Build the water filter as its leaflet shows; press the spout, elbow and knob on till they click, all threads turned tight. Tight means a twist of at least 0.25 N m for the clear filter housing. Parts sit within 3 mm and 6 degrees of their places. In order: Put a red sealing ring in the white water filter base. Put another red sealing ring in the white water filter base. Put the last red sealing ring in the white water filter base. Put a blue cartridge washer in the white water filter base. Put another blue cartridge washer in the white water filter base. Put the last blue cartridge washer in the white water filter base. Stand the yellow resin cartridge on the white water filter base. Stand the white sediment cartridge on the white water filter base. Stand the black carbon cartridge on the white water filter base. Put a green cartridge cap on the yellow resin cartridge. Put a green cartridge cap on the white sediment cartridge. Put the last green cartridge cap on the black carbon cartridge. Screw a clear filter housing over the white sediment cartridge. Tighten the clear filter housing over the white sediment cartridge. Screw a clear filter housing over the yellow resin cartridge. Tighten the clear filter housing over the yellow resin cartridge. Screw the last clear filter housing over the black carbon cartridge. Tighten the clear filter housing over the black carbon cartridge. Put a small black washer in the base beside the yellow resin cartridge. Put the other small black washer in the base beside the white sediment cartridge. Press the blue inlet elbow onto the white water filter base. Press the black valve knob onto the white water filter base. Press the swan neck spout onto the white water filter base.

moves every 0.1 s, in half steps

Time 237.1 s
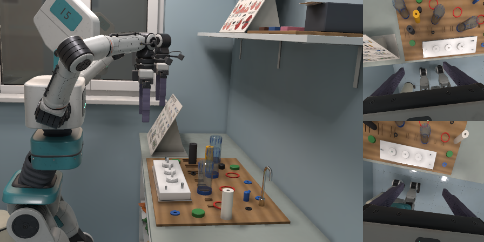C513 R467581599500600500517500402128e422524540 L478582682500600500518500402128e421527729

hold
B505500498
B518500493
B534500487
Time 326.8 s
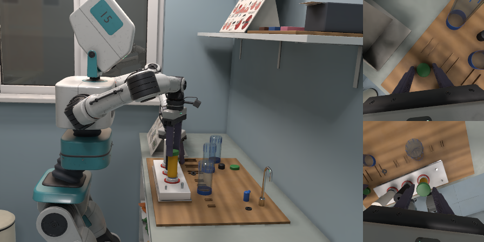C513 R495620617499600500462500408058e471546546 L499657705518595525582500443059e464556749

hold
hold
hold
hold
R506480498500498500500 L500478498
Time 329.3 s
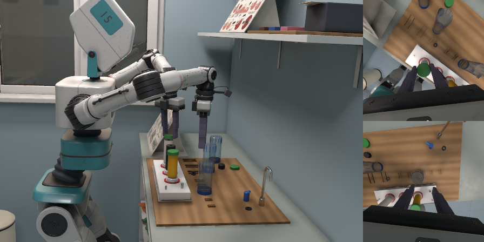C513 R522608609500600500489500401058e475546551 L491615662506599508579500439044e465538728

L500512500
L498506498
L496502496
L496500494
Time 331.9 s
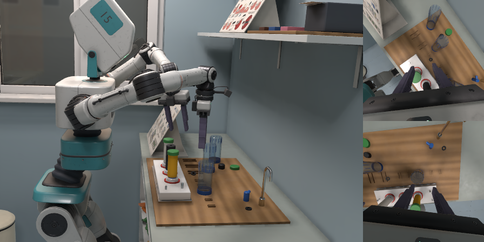C513 R522608609500600500489500401058e475547551 L503606666520596521595486472058e462530720

L592484535478424478500
L594496537476422480500
L594506537476422480500
L594514537476424480500
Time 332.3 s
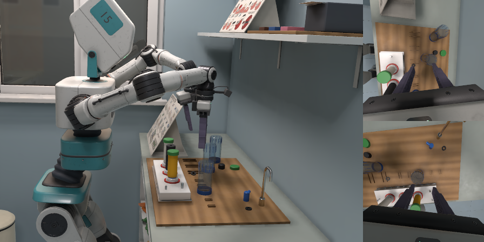C513 R522608609500600500489500401058e475547551 L524606675523596516590473534058e463533723

L592522533474426482500
L592528533474426484500e520526494
L590536533476426484500
L586542532476428484500
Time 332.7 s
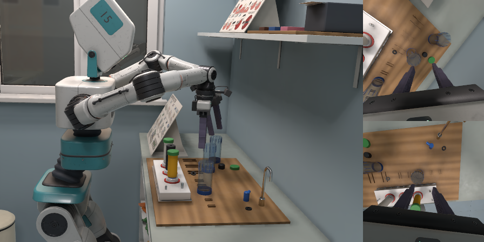C513 R522608609500600500489500401058e475546551 L544613682526596512552476582058e468539722

L584548532474430486500
L580556530474434488500
L574566526478440490500
L568574522480446490500
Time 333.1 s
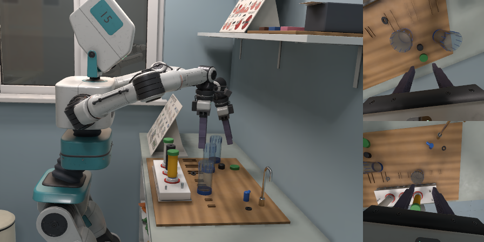C513 R522608609500600500489500401058e475546551 L559624689528596508509489599058e474552719

L554582518482456492500
L538590512488470494500
L524584506494482496500
L512566500496492498500
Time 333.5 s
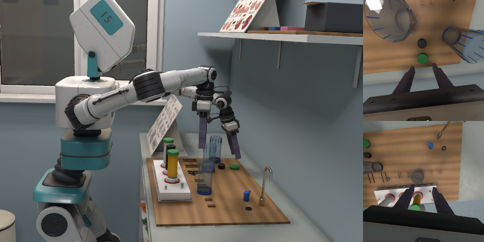C513 R522608609500600500489500401058e475546551 L569644692530595506482500598058e479567714

L504540498
L500516498
hold
hold
hold
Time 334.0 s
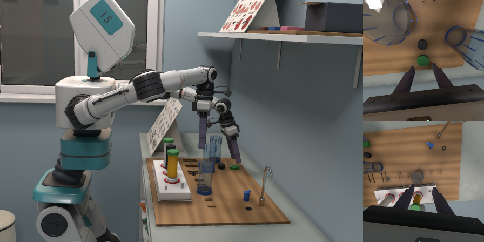C513 R522608609500600500489500401058e475546551 L569648692530595505482500598058e479570714

hold
L498510500
L498520500
L498530500
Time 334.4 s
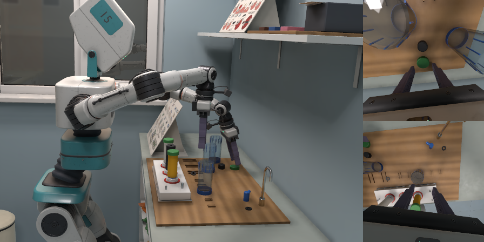C513 R522608609500600500489500401058e475546551 L569651692530595505482500598058e479571714

L500532500
L500528500
L500522500
L500512500
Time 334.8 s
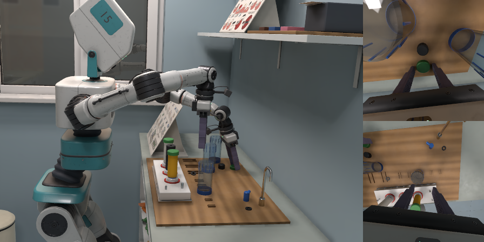C513 R522608609500600500489500401058e475546551 L569656692530595505482500598058e479574713

hold
L500500500
L500500500500500500477
hold
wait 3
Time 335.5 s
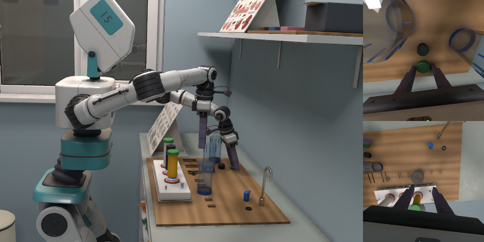C513 R522608609500600500489500401058e475546551 L569657692530595505483500598052e479575713

hold
hold
hold
R522500502500492500500 L500480500
R544500504500484500500 L500454500
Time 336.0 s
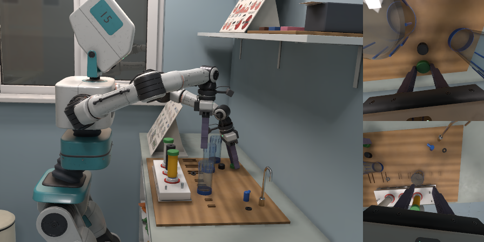C513 R525608610500600500494500400058e476547552 L569653692530595505483500598044e479574714

R550500506500482500500 L496428496
R546500506500484500500 L490410492
R528500502500490500500 L478402484500500502500
R510500500 L464406476500500504500e484430506
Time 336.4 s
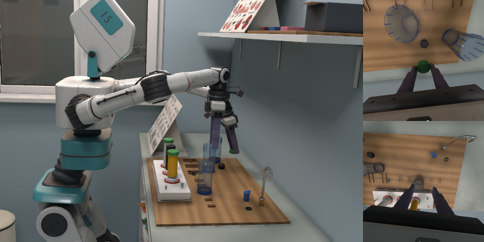C513 R533608610499600500503500400058e480549558 L565634689530595505483500598044e477562716

L450416464500502506500
L438428456500502506500
L430440450500500506500
L424452446498500508500
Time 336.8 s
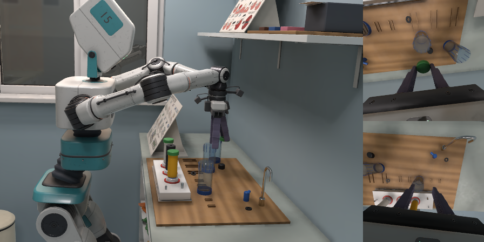C513 R533608610500600500503500400058e480549559 L551618679527596505483500599044e472547718

L418462442498502508500
L416470438498502508500
L416480438498502510500
L414486436498502510500
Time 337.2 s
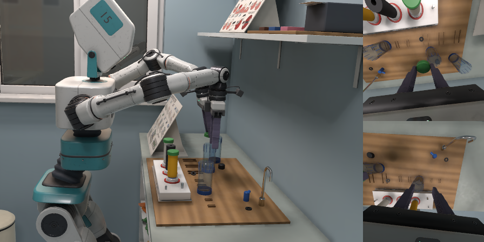C513 R533608610500600500503500400058e480549558 L534612667522598503485500599044e467538718

L412490436500502508500e482468480
L412494437498502508500e484470476
L414500436498500508500
L414502438498502508500
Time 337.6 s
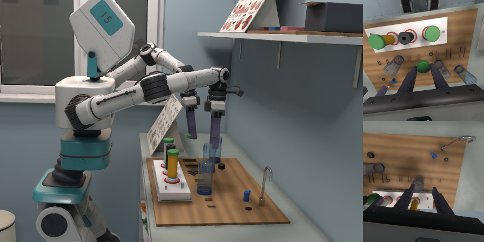C513 R533608610500600500503500400058e480549558 L512611651516599502486500599044e464531714

L414506438498502508500
L420508442498502508500
L436508454
L458506468498500504500
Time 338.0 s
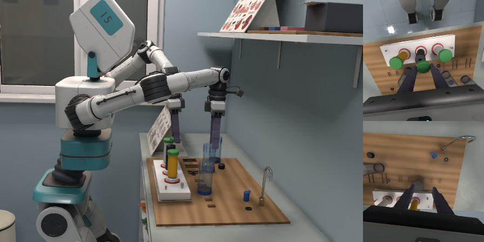C513 R533608610500600500503500400058e480549558 L496613640512599502487500599044e462528707

L478504484498500504500
hold
hold
L502500500
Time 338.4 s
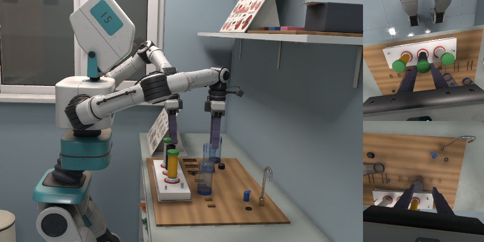C513 R533608610500600500503500400058e480549558 L495613639510599501487500599044e462528707

hold
L500506498
L500514498
L500514500
L500510500
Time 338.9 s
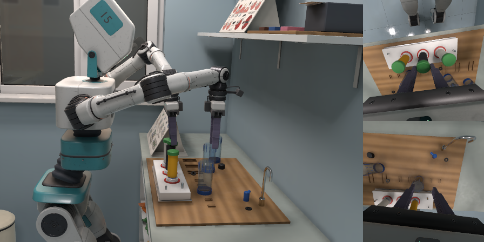C513 R533608610500600500503500400058e480549558 L495615639510599501487500599044e462529706

L496506498
L494502498
L494498498
L494500500500500498500
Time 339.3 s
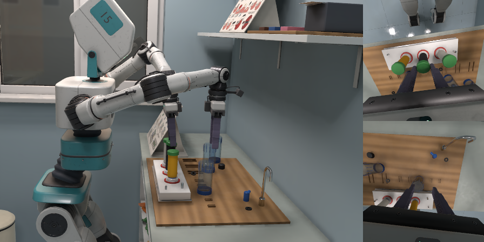C513 R533608610500600500503500400058e480549558 L494616638510599501487500599044e462529706

L496502500502500492500
L498504500504500484500
L500506500504500478500
L500506500502500474500
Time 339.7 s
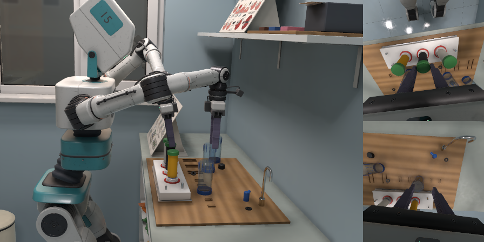C513 R533608610500600500503500400058e480549558 L493617638522598503487500599044e459525704

L500508500502500480500
L502510500
L502506500500500498500
L502502500
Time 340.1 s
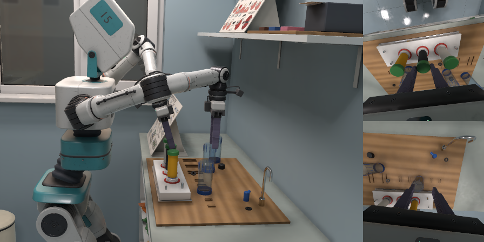C513 R533608610500600500503500400058e480549558 L493619638530595504487500599044e456522702

hold
hold
L500500500500500500513
hold
hold
